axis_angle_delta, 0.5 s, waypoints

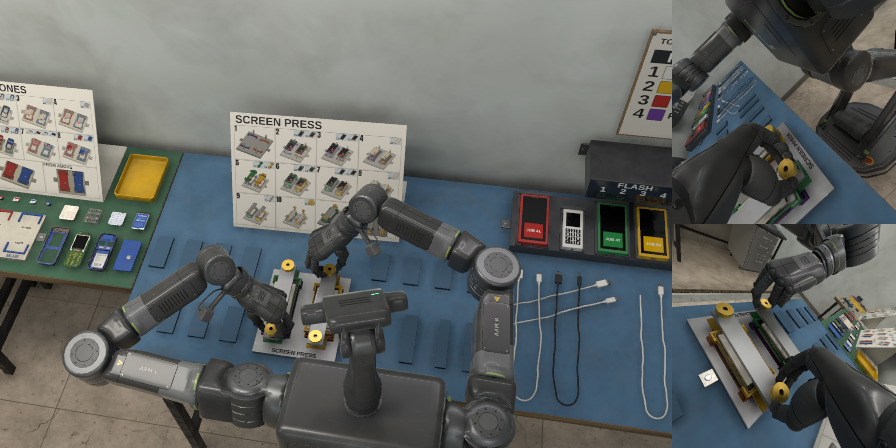R 439 155 74, 0 0 -100, -43 90 0, 23, tips 15 26 124, 24 65 125, 7 64 125, -10 42 56, -22 42 51. L 265 252 74, 0 0 -100, 17 99 0, 23, tips 16 -26 124, 24 -63 125, 6 -65 125, -10 -43 56, -22 -42 51. Base. Camera -490 -128 1635, 55 15 -82, 18 -98 -6

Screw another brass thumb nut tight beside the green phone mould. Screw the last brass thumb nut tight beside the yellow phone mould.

right position: -1.5 -0.8 -0.1; rotation: 0.54 0.43 -0.72 0.7; gripper: 2.5; thumb: 0.0 -0.1 0.0; index: 0.0 0.1 0.0; middle: 0.0 0.1 0.0; ring: 0.0 0.0 0.0; little: 0.1 0.0 0.0
left position: 1.8 -0.2 -0.1; rotation: -0.24 0.82 -0.52 0.1; gripper: 2.5; thumb: 0.0 0.1 0.0; index: 0.0 -0.1 0.0; middle: 0.0 -0.1 0.0; ring: 0.0 0.1 0.0; little: 0.1 0.0 0.0
base: 0.0 0.0 0.0
